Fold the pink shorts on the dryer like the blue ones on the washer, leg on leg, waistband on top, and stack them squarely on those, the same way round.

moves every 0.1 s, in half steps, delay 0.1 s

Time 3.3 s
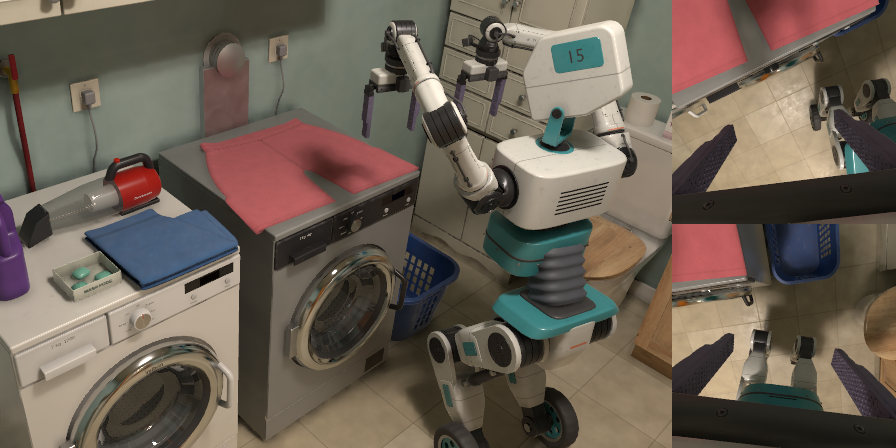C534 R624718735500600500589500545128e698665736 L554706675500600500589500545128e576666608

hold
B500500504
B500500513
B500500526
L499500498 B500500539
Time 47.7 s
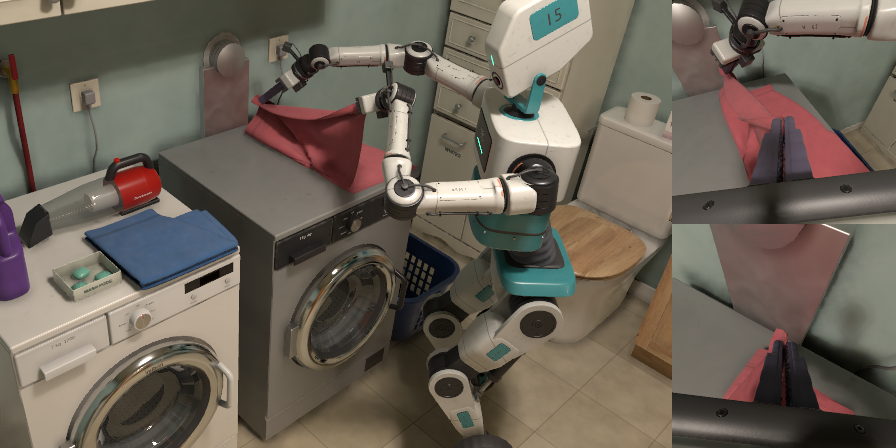C534 R461741787435571528539500592005e580689769 L537710722470549582591488541004e558710599

R485498478500498500500 L493500486 B500500497
R486498480500498500500 L495500488500498502500
R489500485500496500500 L494498490
R494500492 L498500493500498500500
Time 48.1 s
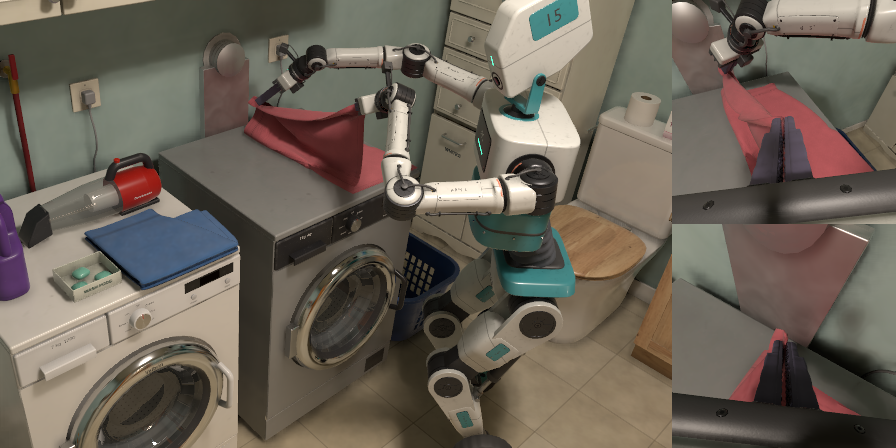C534 R459741783435571527537500593005e578690766 L536710720468549581590489542004e558709597

R497500497
R499500498 L500500500
hold
hold
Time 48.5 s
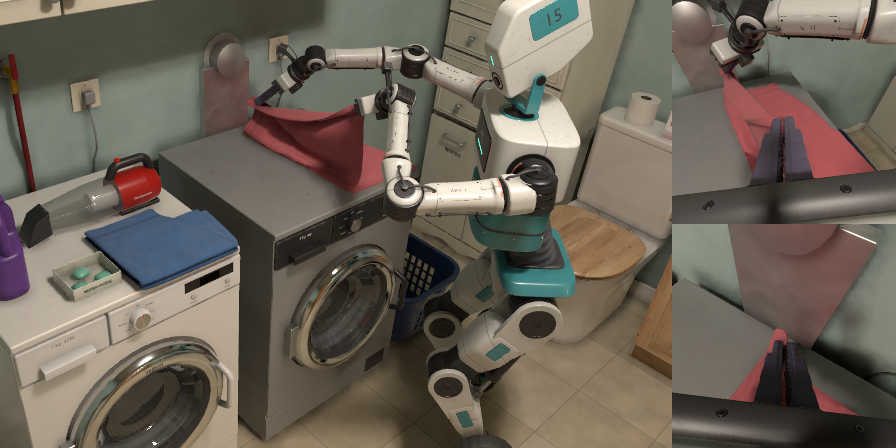C534 R459741783434571526537500593005e578690766 L536710720468549581590489543004e558709597

L500500500
hold
hold
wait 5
R510502511500502500500 L517504513497506503500
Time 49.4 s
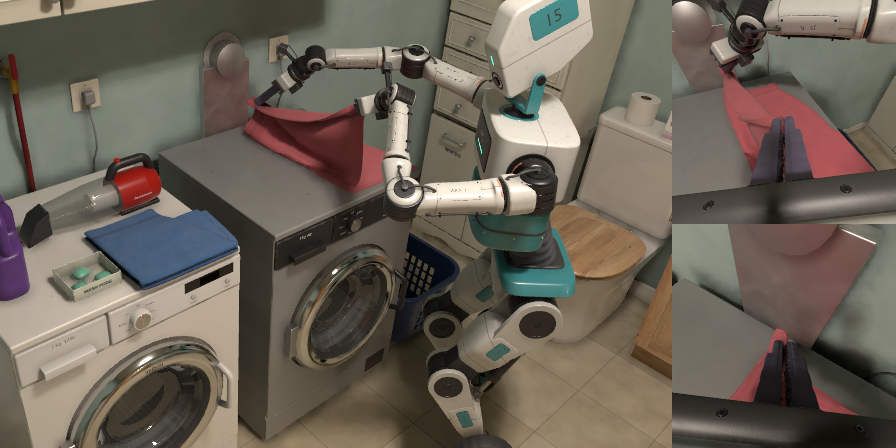C534 R459741783434571526537500593005e578690766 L536710720468549581590489543004e558709597

R520504519500504500500 L532508527496510509500
R521504522498504500500 L539510535495512513500
R516504517499504498500 L539514535495512513500
R515506514499506498500 L541518535495514513500
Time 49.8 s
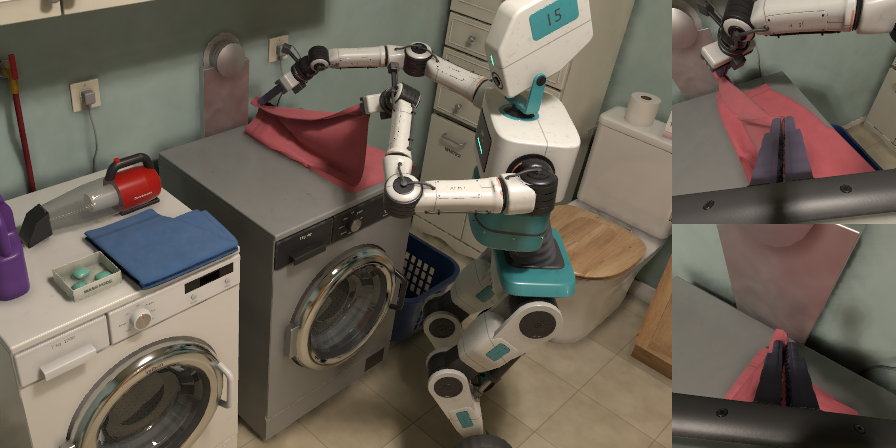C534 R462742786435571528540500592005e581689770 L542712725470549582593497536004e558709602

R517508515500508498500 L545522536492516515500
R518510517500508498500 L548526539492516516500
R520512519499508498500 L549528541492516516500
R520512519499508498500 L549532541494518517500
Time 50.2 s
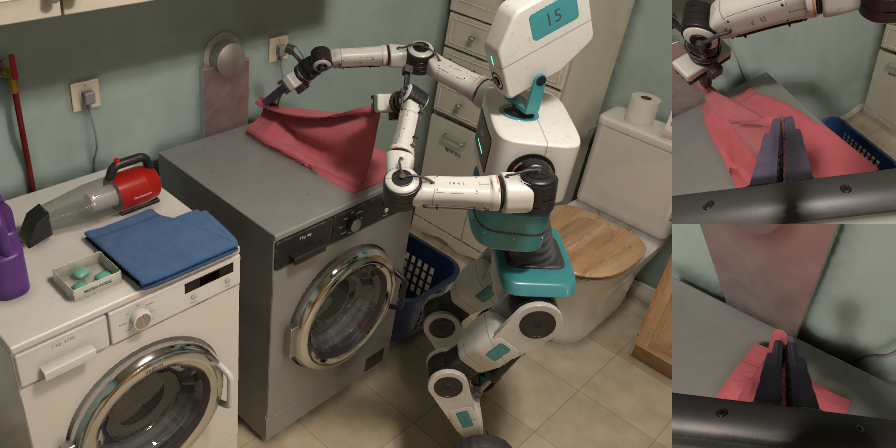C534 R466744790438572531544500590005e583689772 L552717734473551582596509526004e558709610

R520512519499508498500 L549538541493520519500
R518514517499508498500 L550542539493520519500
R518518519499508498500 L550544539493520519500
R518520517499508498500 L546546538493520521500
